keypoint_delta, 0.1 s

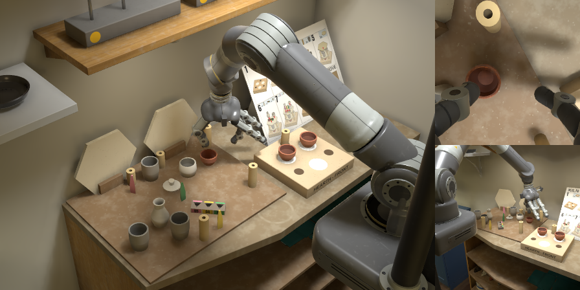R 14 1067 1432, 0 98 17, 99 -3 17, 65, tips 0 -45 176, 30 125 157, 0 43 178, -30 125 157. Base. Camera 1163, 0 60 80, 100 -1 0

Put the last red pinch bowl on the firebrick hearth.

R478505496497498515509500489t500499500i500500500m500500500r500500500 B500500500
